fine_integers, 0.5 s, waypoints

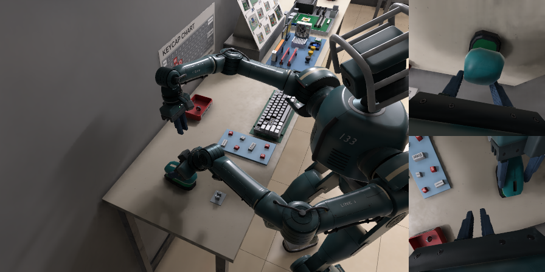R 515 -281 131, -11 14 -98, 80 59 0, 16. L 572 -170 62, 41 -55 -73, 80 60 -1, 57. Base. Camera 691 535 916, -21 -68 -70, -94 33 -3
51513,-28143,13100,-13398,-26546,-1177,1585,57165,-16987,6212,10807,21816,-4417,5726,0,0,0

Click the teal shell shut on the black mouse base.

51534,-28058,13046,-13399,-26543,-1170,1585,57321,-17295,5595,10810,21764,-4454,4781,-69,9,0
